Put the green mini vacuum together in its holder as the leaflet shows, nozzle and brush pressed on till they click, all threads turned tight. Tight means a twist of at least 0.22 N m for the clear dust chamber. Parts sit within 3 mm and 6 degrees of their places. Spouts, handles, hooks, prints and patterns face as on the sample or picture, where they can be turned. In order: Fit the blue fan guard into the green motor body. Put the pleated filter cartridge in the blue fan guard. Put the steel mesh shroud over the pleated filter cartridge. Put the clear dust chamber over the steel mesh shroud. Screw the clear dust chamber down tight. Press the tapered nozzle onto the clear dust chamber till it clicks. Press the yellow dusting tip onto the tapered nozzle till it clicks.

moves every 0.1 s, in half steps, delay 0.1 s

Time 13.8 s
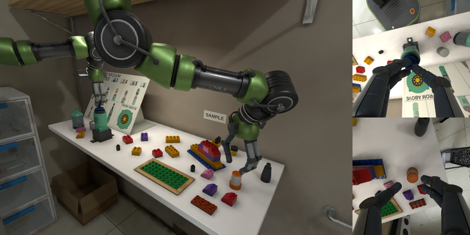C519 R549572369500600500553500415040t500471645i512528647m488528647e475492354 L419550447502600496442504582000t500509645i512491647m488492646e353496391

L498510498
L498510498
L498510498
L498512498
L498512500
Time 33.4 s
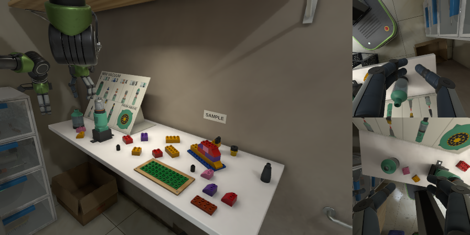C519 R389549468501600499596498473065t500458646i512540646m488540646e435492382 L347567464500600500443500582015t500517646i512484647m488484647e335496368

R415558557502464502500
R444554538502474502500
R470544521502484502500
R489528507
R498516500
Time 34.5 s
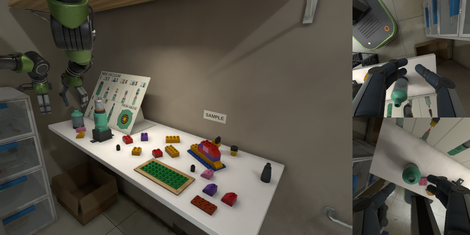C519 R376561477500600500600500491065t500458646i512540646m488540646e427485397 L347567464500600500443500582015t500517646i512484647m488484647e335496368

R502536498t500506499i500495500m500495500
R502556498t500502500i500498500m500498500
R502564500
R502562498t500500501i500499500m500499500
R500550498i500499500
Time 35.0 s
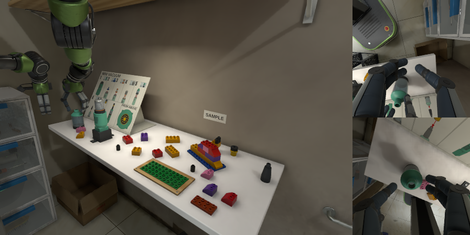C519 R376570477500600500600500491060t500461645i512538646m488538646e425482402 L347567464500600500443500582015t500517646i512484647m488484647e335496368

R502532496t500501500
hold
hold
Rt500504500i500496500m500496500
R500498498t500505500i500495500m500495500
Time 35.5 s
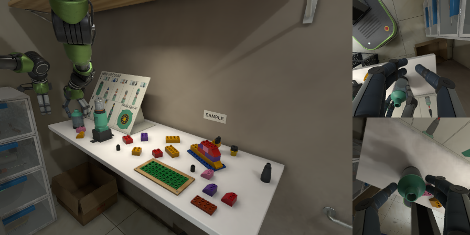C519 R377576477500600500600500491056t500463646i512536646m488536646e424480404 L347567464500600500443500582015t500517646i512484647m488484647e335496368

R500500498t500505500i500495500m500495500
Rt500505500i500495500m500495500
Rt500503499i500498500m500498500
Rt500509498i500494499m500494499
Rt500516496i500489498m500489498
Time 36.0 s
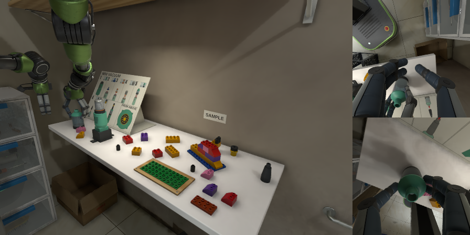C519 R377576477500600500600500491048t500467645i512532646m488532646e424480404 L347567464500600500443500582015t500517646i512484647m488484647e335496368

Rt500517495i500487497m500487497
Rt500517495i500485497m500485497
hold
Rt500516496
hold
R500496498
R500484498
R502466498
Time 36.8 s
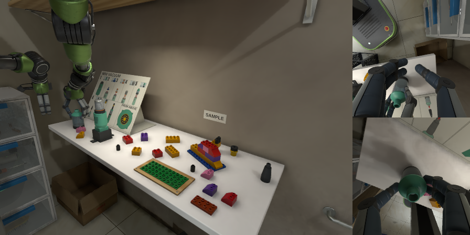C519 R376576477500600500600500491045t500470645i512532646m488531646e424480404 L347567464500600500443500582015t500517646i512484647m488484647e335496368

R507438495500498500500
R515414488
R529396477
R546392467
R561396454
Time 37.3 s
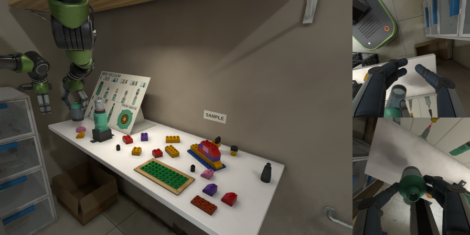C519 R379560475500600500600500492045t500470645i512532646m488531646e430487393 L347567464500600500443500582015t500517646i512484647m488484647e335496368

R572404447500498500500
R579412442
R581416440
R583418438498498498500
R583420436
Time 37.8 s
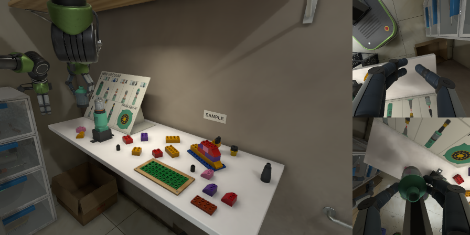C519 R395540464500600501600500493045t500470645i512532646m488531646e438494378 L347567464500600500443500582015t500517646i512484647m488484647e335496368

R583420436
R585422437
R587436437
R585458439498498498500
R563504452
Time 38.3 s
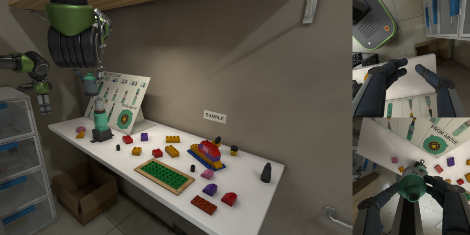C519 R413525451500600501600500493045t500470645i512532646m488531646e443496367 L347567464500600500443500582015t500517646i512484647m488484647e335496368

R537546472
R515570488
R505572494
R500562498
R500550498
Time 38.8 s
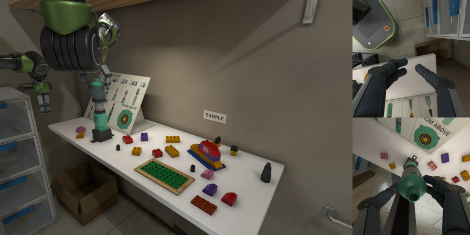C519 R420535446501600500600499494045t500470645i512532646m488531646e445497361 L347567464500600500443500582015t500517646i512484647m488484647e335496368

R500532498
R500516496
R500506498
hold
hold
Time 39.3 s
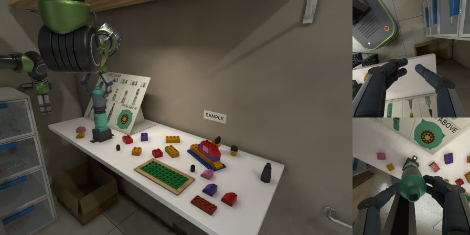C519 R420540446501600500600499494045t500470645i512532646m488531646e445497360 L347567464500600500443500582015t500517646i512484647m488484647e335496368

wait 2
R498500498
R496502496500500498500
R496506496
R496508496
R498510498
